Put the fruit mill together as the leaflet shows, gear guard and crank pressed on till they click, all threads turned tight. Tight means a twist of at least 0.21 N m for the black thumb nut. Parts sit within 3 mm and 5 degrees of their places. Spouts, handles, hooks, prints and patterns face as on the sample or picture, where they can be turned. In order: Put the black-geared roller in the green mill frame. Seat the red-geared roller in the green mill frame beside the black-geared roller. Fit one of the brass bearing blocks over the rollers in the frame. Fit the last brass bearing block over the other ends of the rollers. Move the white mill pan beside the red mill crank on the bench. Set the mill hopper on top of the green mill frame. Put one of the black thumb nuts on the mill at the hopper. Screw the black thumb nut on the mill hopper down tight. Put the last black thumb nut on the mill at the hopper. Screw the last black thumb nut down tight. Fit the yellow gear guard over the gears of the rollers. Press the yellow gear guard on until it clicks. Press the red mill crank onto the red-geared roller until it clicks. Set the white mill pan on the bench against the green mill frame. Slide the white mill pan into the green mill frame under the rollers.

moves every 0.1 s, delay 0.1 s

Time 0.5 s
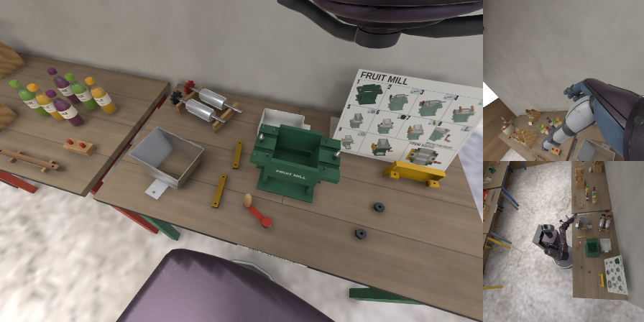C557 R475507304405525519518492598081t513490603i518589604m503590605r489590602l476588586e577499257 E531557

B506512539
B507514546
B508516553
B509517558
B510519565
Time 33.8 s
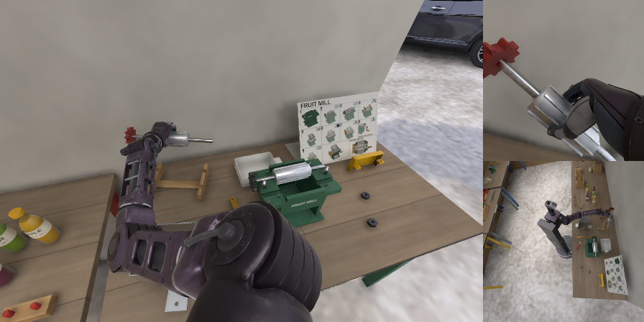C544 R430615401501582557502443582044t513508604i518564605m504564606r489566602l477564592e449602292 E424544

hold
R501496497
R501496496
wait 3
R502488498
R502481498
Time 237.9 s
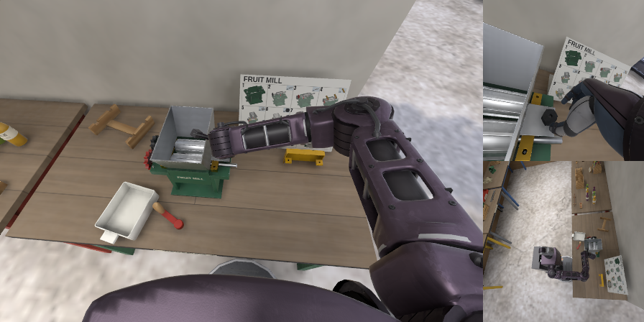C558 R490631346477597513546499589025t512513605i513565605m505537562r492533555l482533548e553567309 E504558

hold
Rl500500501
hold
hold
R498500500500494500500e502493501
R498501500500487500500
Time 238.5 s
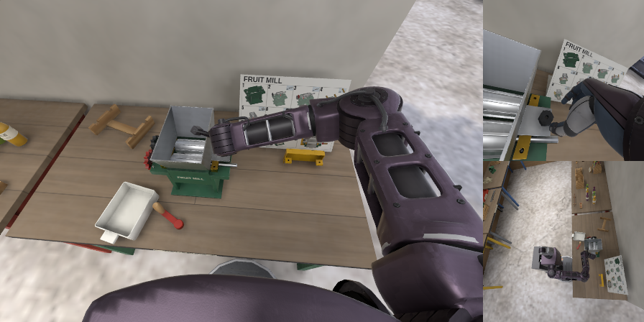C558 R491628345477597512546500589026t512513605i513565605m505537562r492533555l482533550e553564310 E504558

R498502501500477500500
R498503501500469500500e520491497
R498503502500462500500
R497504502500458500500
R496505502500457500500e509484499
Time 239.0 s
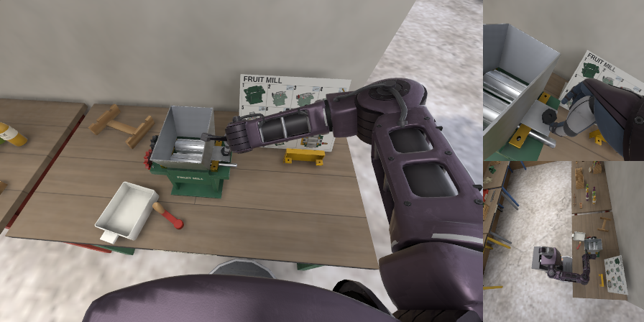C558 R490630346475597502505500600026t512513605i513565605m505537562r492533555l482533550e560559309 E504558

R496505502499458500500e498475502
R496503502500465500500
R496501502500474501500e477469505
R496501501500479501500
R496500502501480500500
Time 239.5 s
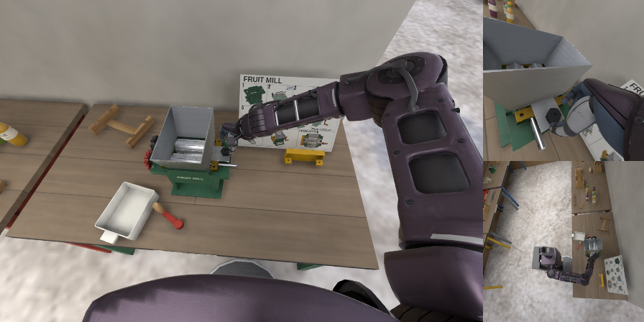C558 R488632346479597486445500584026t512513605i513565605m505537562r492533555l482533550e558549310 E504558

R496500501501482500500e473486502
R498500499500485500500e490499501
R500503497499486499500
R500503499499487499500e497508501
R498502500500487500500
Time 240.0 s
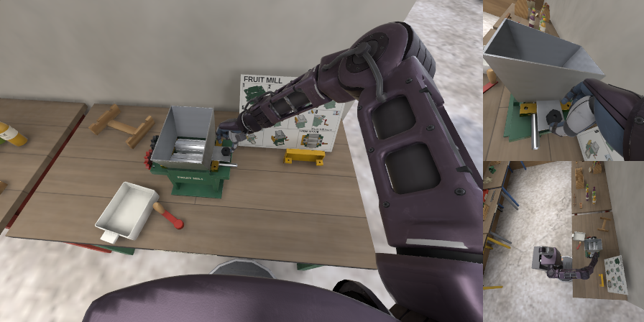C558 R488633347484597481423500564026t512513605i513565605m505537562r492533555l482533550e548543311 E504558

R497504500500488500500
R497510499500489500500e498517501
R498515499500491500500e500522501
R499516499
R500514499t501505500i500495500
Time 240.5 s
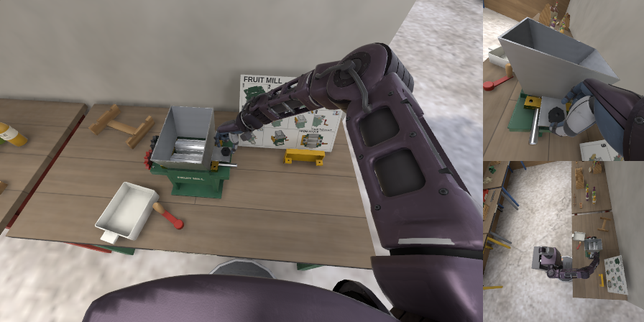C558 R488637347488597477412500547026t512513605i513565605m505537562r492533555l482533550e547550312 E504558

R499507499
Rt501505500
Rt500505500i500496500
Rt500504500i500496500
Rt500505500i500496500
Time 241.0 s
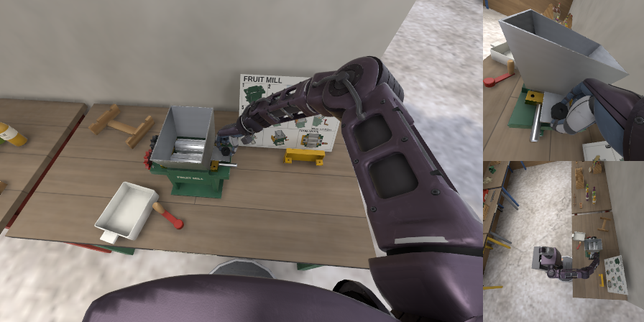C558 R488640347488597477411500546018t513518605i513561605m505537562r492533555l482533550e546553312 E504558

Rt500505499i500495499
Rt502526491i503475491m500500498r500501498l501500499
Rt506543476i508459476m500500497r500500497l501500498
Rt508549466i511454466
R499499499500503500500t507547468i510455468m500500497r500500498l500500498
R498499498500510500500t507546470r500500498l500500498e508498499
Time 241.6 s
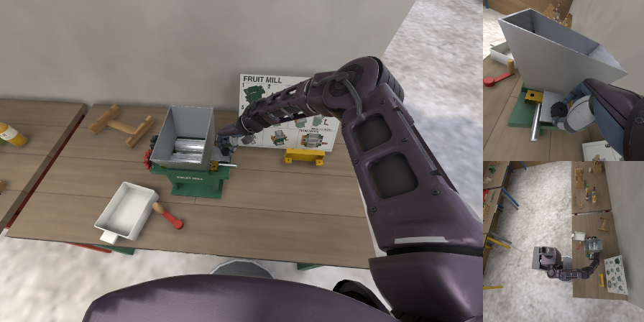C558 R488640347488597477412500547011t513524604i512559604m505537559r492533553l482533548e546553311 E504558

R497498499500520500500t508545469i511452467m500500497r500500498
R497498499500528500500i511451466r500500498l500500498
R498499500501533500500i510451466m500500497r500500498
R498499500501536500500
R499498501501535500500m500500498r500501498l500501498e502498500
